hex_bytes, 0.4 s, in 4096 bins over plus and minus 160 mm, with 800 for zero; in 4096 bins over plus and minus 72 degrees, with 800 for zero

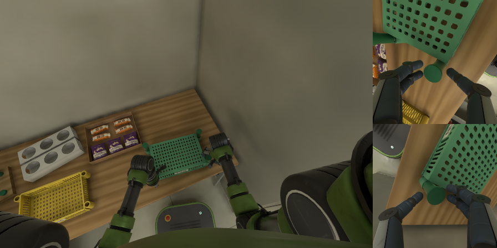R 129 918 319, -30 93 22, -75 -37 55, 46, tips 0 -32 145, 12 31 147, -12 31 147. L -189 918 224, -20 93 31, 49 37 -79, 46, tips 0 32 145, 12 -31 147, -12 -31 147. Base. Camera 1021, 0 86 51, 100 0 0

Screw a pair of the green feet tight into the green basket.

7E48188028039FB2F6A298008008008008008008008008008247EE8008016042E3A32800800800800800800800800800800800800
